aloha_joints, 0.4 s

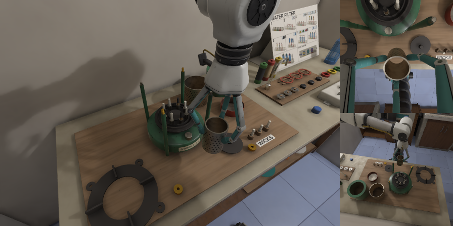R joints 115 21 -101 110 -73 81 26, 387 39 976, 0 0 -100, -50 -87 0, 54, tips 0 -32 199, 30 17 199, -29 17 199. Torso joints 304. Camera 182 271 1322, 65 -32 -69, -48 -88 -5
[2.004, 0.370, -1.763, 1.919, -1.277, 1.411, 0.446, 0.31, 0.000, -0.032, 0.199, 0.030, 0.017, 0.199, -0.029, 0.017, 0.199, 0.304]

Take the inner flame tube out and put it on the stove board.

[1.884, 0.348, -1.853, 1.964, -1.436, 1.305, 0.518, 0.22, 0.000, -0.019, 0.196, 0.010, 0.005, 0.194, -0.009, 0.005, 0.194, 0.304]
